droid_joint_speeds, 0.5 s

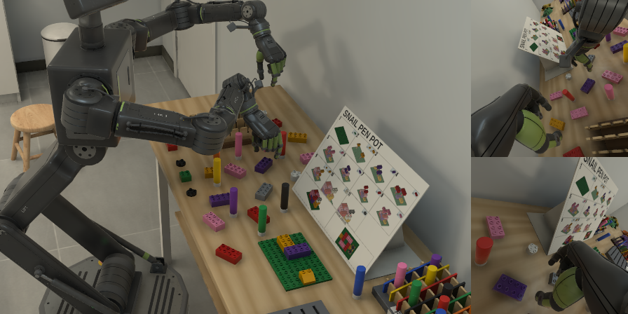R joints 77 -1 -89 82 42 -103 108, 508 55 92, 0 -1 -100, 87 -50 1, 34, tips 15 13 124, 15 81 125, 7 43 74, -10 40 66, -22 39 60. L joints 81 65 -67 97 100 -70 -20, 501 282 223, -1 0 -100, -64 77 0, 26, tips 15 -18 124, 15 -75 125, 6 -44 74, -10 -40 66, -21 -39 59. Torso joints 365. Base. Camera 493 -1613 1143, -4 84 -54, 100 6 2

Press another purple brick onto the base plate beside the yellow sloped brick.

[-0.06, -0.15, -0.07, -0.15, -0.05, 0.11, -0.02, 0.64, 0.000, 0.000, 0.000, 0.000, 0.000, 0.000, 0.000, 0.000, 0.000, 0.000, 0.000, 0.000, 0.000, 0.000, 0.000, 0.00, 0.00, 0.00, 0.00, 0.00, 0.00, 0.00, 0.72, 0.000, 0.000, 0.000, 0.000, 0.000, 0.000, 0.000, 0.000, 0.000, 0.000, 0.000, 0.000, 0.000, 0.000, 0.000, -0.001, 0.000, 0.000, 0.000]
